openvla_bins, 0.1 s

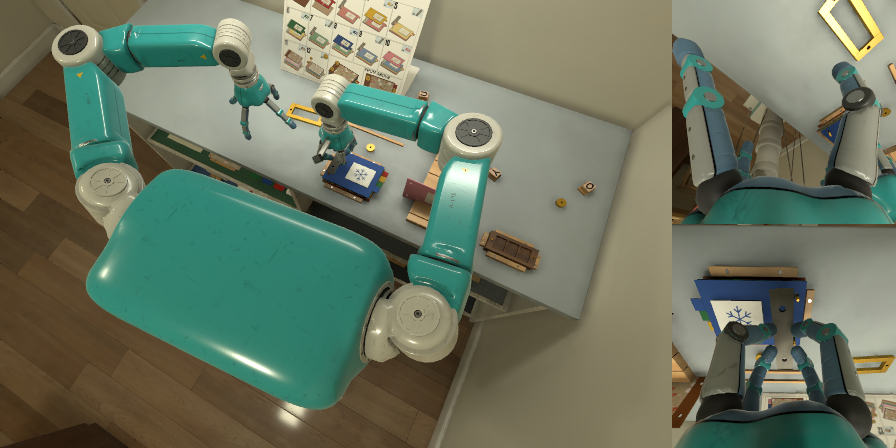R 6 -186 873, 7 35 94, -31 -88 35, 27, tips 0 -20 122, 19 0 123, 0 21 123, -20 0 123. L -191 -282 848, 7 34 94, 47 -84 28, 124, tips 0 69 123, 92 0 112, 0 -68 123, -96 0 109. Base. Camera 845, -6 -34 -94

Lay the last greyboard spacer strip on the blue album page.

130 130 132 128 130 131 24 128 128 128 128 128 128 128 128 128 128 128 128 128 128 128 128 128 128 249 128 128 128 128 128 128 128 128 128 128 128 128 127 128 126
